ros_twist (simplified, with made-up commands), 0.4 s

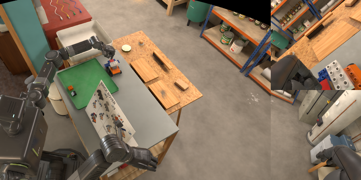R 604 -172 446, 0 0 -100, 100 0 0, 96, tips 15 -12 123, 21 106 124, 4 106 125, -13 107 122, -28 104 102. L 436 734 119, 0 0 -100, -88 -47 0, 0, tips 21 -44 80, 17 -50 125, 6 -43 74, -10 -40 66, -22 -39 60. Base. Camera 531 -422 1298, 6 58 -81, 100 -3 6

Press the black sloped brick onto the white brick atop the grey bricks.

right_twist: {linear: {x: 0.000, y: 0.000, z: 0.000}, angular: {x: 0.00, y: 0.00, z: 0.00}}
right_gripper: {position: 0.096}
right_thumb: {thumb_x: 0.000, thumb_y: 0.000, thumb_z: 0.000}
right_index: {index_x: 0.000, index_y: 0.000, index_z: 0.000}
right_middle: {middle_x: 0.000, middle_y: 0.000, middle_z: 0.000}
right_ring: {ring_x: 0.000, ring_y: 0.000, ring_z: 0.000}
right_little: {little_x: 0.000, little_y: 0.000, little_z: 0.000}
left_twist: {linear: {x: -0.001, y: 0.002, z: 0.005}, angular: {x: 0.00, y: 0.00, z: 0.00}}
left_gripper: {position: 0.000}
left_thumb: {thumb_x: 0.000, thumb_y: 0.000, thumb_z: 0.000}
left_index: {index_x: 0.001, index_y: 0.005, index_z: 0.001}
left_middle: {middle_x: 0.000, middle_y: 0.000, middle_z: 0.000}
left_ring: {ring_x: 0.000, ring_y: 0.000, ring_z: 0.000}
left_little: {little_x: 0.000, little_y: 0.000, little_z: 0.000}
cmd_vel: {linear: {x: 0.000, y: 0.000}, angular: {z: 0.000}}
